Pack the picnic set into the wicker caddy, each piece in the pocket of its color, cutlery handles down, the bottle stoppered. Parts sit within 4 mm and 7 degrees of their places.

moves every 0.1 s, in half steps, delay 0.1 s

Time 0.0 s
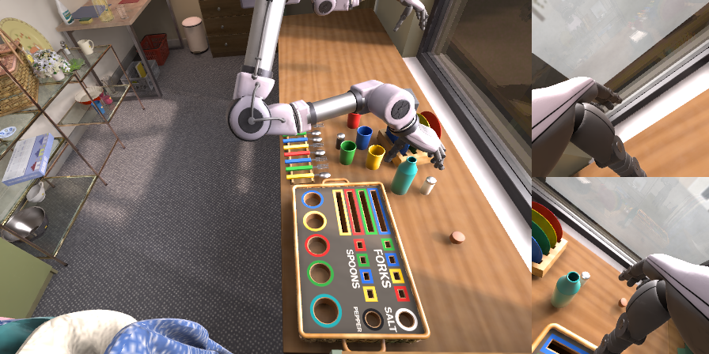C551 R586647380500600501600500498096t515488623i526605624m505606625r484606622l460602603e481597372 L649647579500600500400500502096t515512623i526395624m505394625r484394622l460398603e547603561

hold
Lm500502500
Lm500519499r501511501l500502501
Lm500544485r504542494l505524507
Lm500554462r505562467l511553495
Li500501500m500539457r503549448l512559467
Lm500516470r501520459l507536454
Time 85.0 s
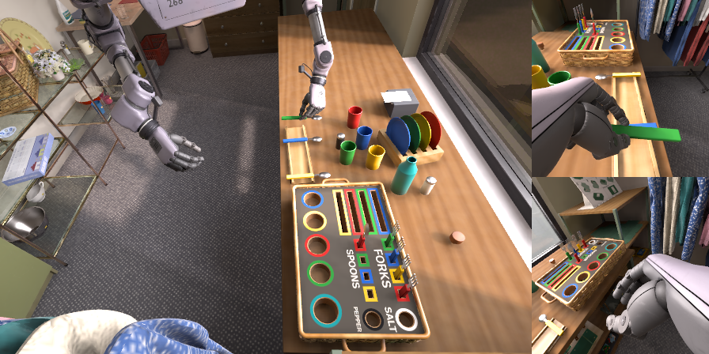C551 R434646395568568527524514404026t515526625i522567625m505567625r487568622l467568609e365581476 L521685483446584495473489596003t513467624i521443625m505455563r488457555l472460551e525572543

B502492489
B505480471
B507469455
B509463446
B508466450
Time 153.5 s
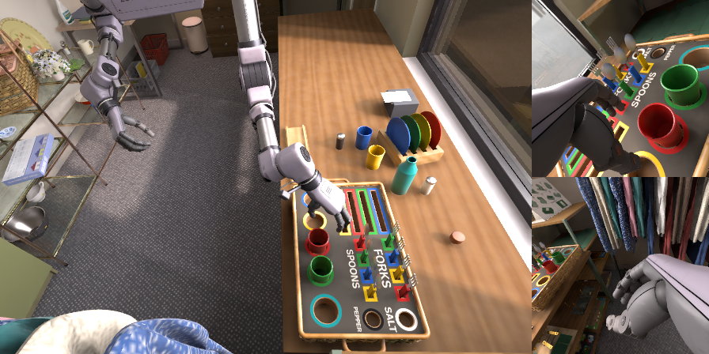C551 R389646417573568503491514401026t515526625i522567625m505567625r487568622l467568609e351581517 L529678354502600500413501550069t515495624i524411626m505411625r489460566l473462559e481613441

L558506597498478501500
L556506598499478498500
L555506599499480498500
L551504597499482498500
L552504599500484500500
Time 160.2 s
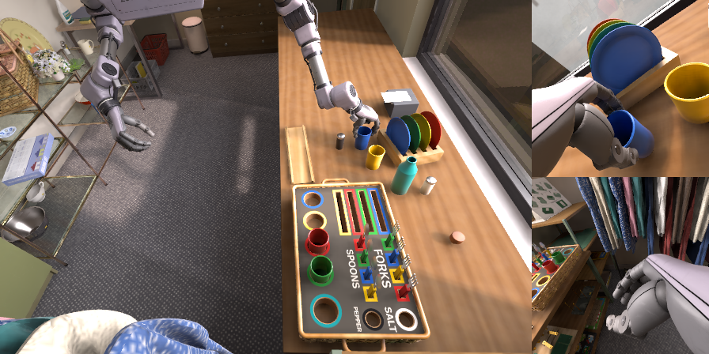C551 R389646417573568503490514401026t515526625i522567625m505567625r487568622l467568609e351581517 L581695461500600500402500481051t515488624i523423625m505421625r489460563l473462556e519594507

L488456484503506500500r500500497l500500498
L472454466501514502500
L453464441501522502500r500499497l500499498
L440474425502528503500
L434476412501530502500r500499498l500499498
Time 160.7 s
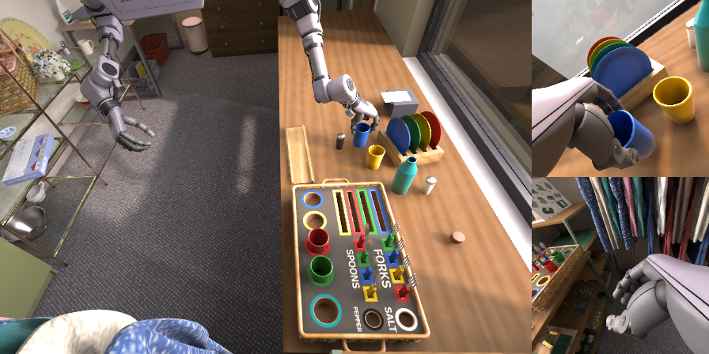C551 R389646417573568503490514401026t515526625i522567625m505567625r487568622l467568609e351581517 L574685452500600501400500493050t515488624i523423625m505421625r488459558l473461554e520591511

L434474412500528500500
L436472416500526500500
L438468414498524501500r500499499l500499499
L439466416496522501500
L438466414496522501500
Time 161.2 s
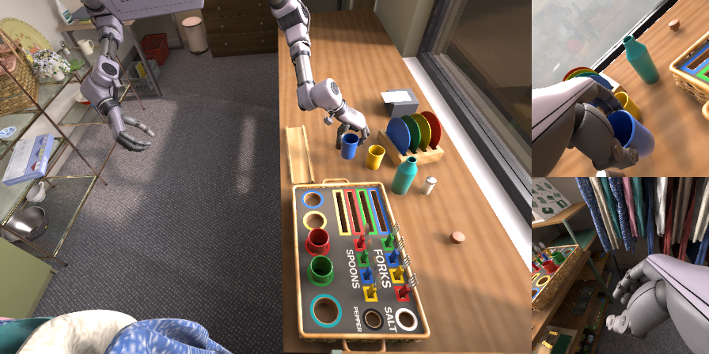C551 R389646417573568503490514401026t515526625i522567625m505567625r487568622l467568609e351581517 L557678429500600501401499516050t515488624i523423625m505421625r488458556l472460552e510600506

L436470416498522501500
L434470412497524502500
L433474415497524502500
L433482418498524501500
L430488415498526501500
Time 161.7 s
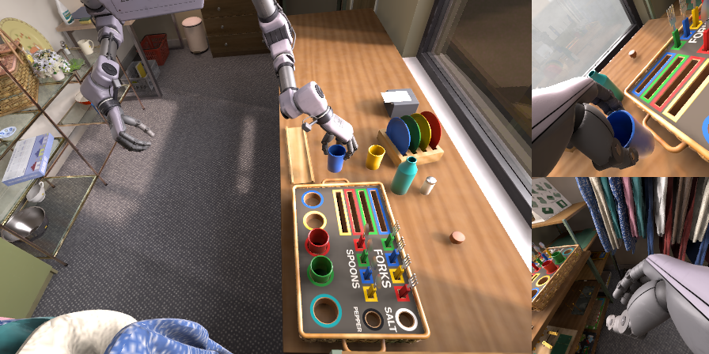C551 R389646417573568503490514401026t515526625i522567625m505567625r487568622l467568609e351581517 L540670407499600499407499537050t515488624i523423625m505421625r488458556l472460551e494611494

L430496415498528501500
L433506418500528500500
L439516426502526499500
L456524448500520500500
L474526469500512500500
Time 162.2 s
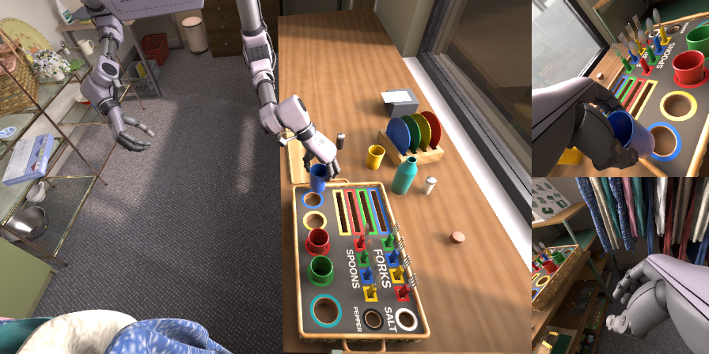C551 R389646417573569502490514401026t515526625i522567625m505567625r487568622l467568609e351581517 L523671387499600500418499557050t515488624i523423625m505421625r488458556l472460551e479616478

L489518488
hold
hold
hold
L502506499499500496500
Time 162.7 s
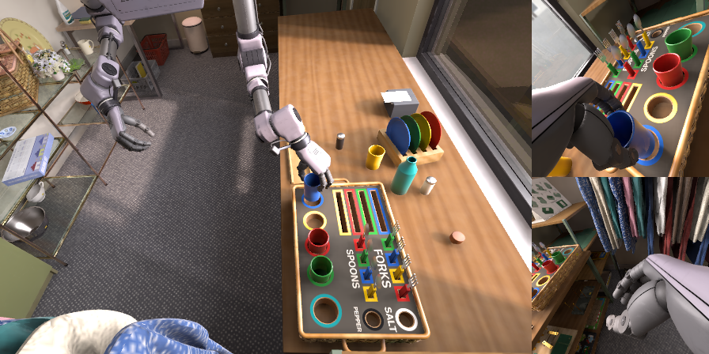C551 R389646417573568503490514401026t515526625i522567625m505567625r487568622l467568609e351581517 L521674384499600500420499560050t515488624i523423625m505421625r488458556l472460551e477616476

L499514498500500493500
L499526498501500492500
L499534498
L500538497
L500538500
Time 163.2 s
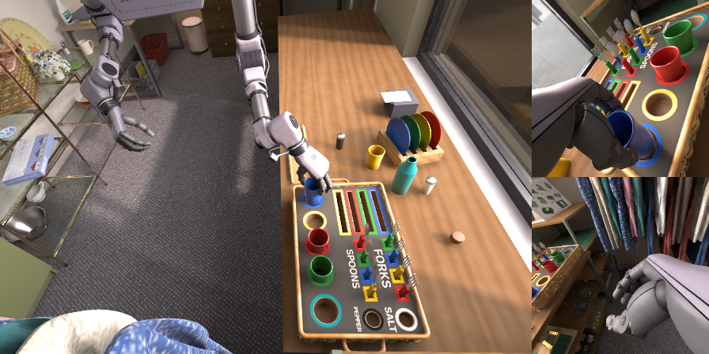C551 R389646417573568503490514401026t515526625i522567625m505567625r487568622l467568609e351581517 L521681383503600500420503560050t515488624i523423625m505421625r488458556l472460551e476617474

L501534502
L501524502
L500512500
Lt501488499i500506500m500506499
Lt500496500i500502500m500502500
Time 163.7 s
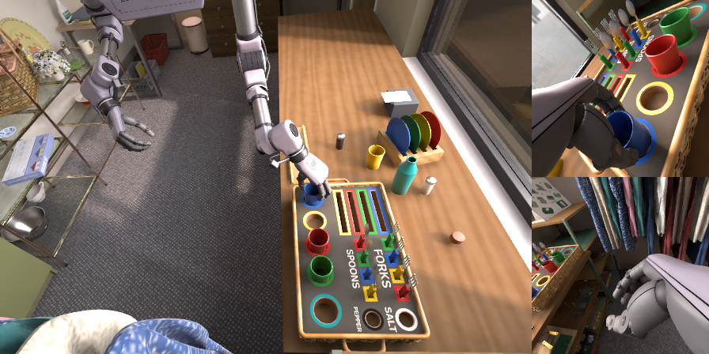C551 R389646417573568503490514401026t515526625i522567625m505567625r487568622l467568609e351581517 L521687384503600500420503560051t515488624i523423626m505421625r488458556l472460551e476617473

Lt500501500i500500499m500499500
Li500499500
Li500499500m500499500
Lt500501500i500499500m500499500
Lt500503500i500497500m500497500
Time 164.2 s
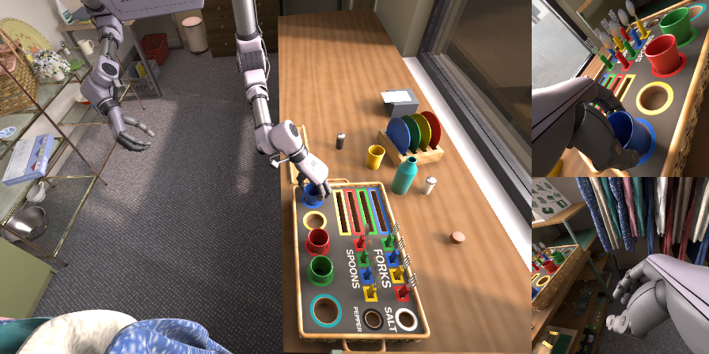C551 R389646417573568503490514401026t515526625i522567625m505567625r487568622l467568609e351581517 L521686384503600500420503560055t515490624i523421625m505419626r488458556l472460551e476617473

Lt500506500i501492500m500493500r500501503l500501502
Lt500505500i501492500r500501505l500502505
Lt500502500r500501505l501502505
Lr500501506l500501505
Lt500499500r500501505
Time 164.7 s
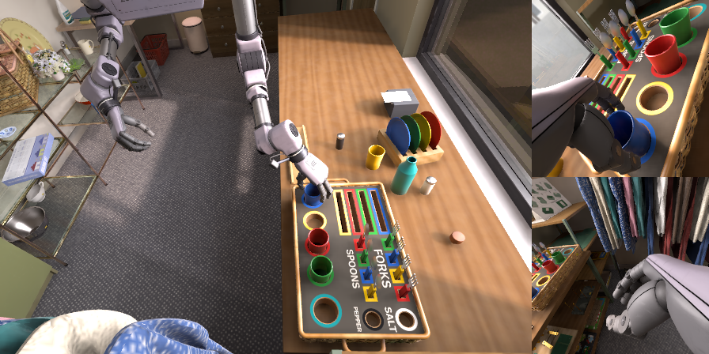C551 R389646417573568503490514401026t515526625i522567625m505567625r487568622l467568609e351581517 L521686384503600500420503560067t515495624i524413625m505413626r489459561l473462556e476617473

Ll500500502
hold
L500496500r500500501l500500501
L500478500
L502460503t500501500i500498500m500498500
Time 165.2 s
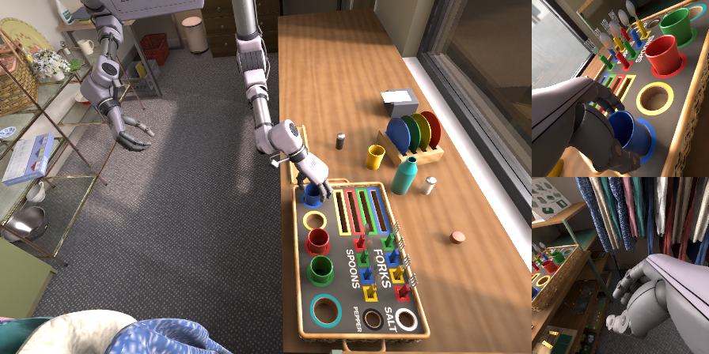C551 R389646417573568503490514401026t515526625i522567625m505567625r487568622l467568609e351581517 L521685384504600500420503560066t515494624i524413625m505413626r489460566l473462559e476617474

L514452512500496500500
L533460527500492500500
L561476547500488500500
L582492561498484501500
L592502568498484501500
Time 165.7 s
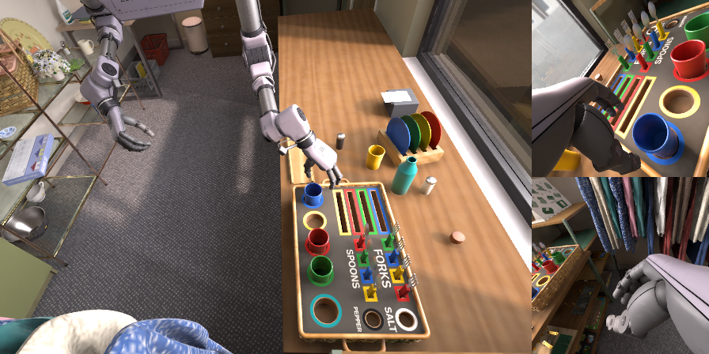C551 R389646417573568503491514401026t515526625i522567625m505567625r487568622l467568609e351581517 L530677391503600500416503555069t515495624i524411625m505411626r489460566l473462559e481616480

L596506570500484500500
L594508567500484500500
L594510567500484500500
L595512569500486500500
L593514570501486502500
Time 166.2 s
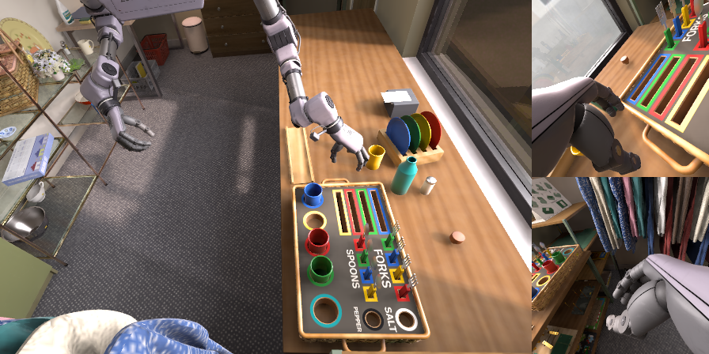C551 R389646417573568503491514401026t515526625i522567625m505567625r487568622l467568609e351581517 L557679410502600500409502541069t515495624i524411625m505411626r489460566l473462559e508606495

L590514570501484502500
L592512571501484502500
L588508569501482502500
L582504566498482501500
L564506552498486501500
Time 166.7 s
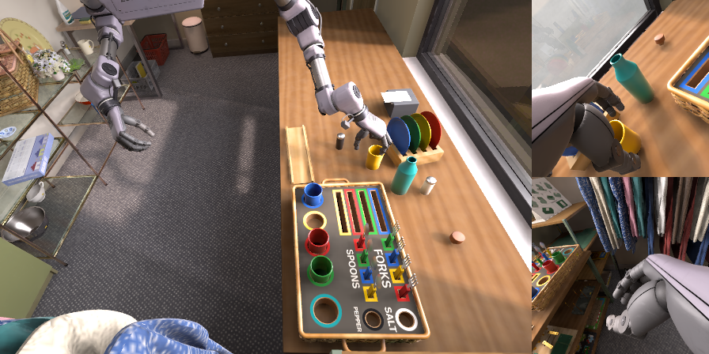C551 R389646417573568503491514401026t515526625i522567625m505567625r487568622l467568609e351581517 L580682428500600500404500527069t515495624i524411625m505411626r489460566l473462559e524595500

L543506533500490500500
L522506516
hold
hold
hold
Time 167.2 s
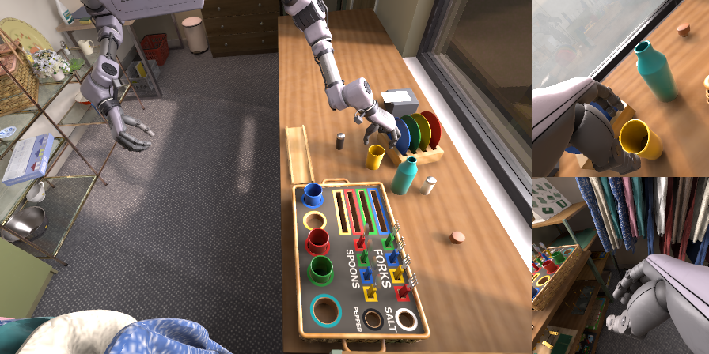C551 R389646417573568503490514401026t515526625i522567625m505567625r487568622l467568609e351581517 L586683433500600500403500523069t515495624i524411625m505411626r489460566l473462559e526593500

hold
hold
L497500500
hold
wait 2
L503518500
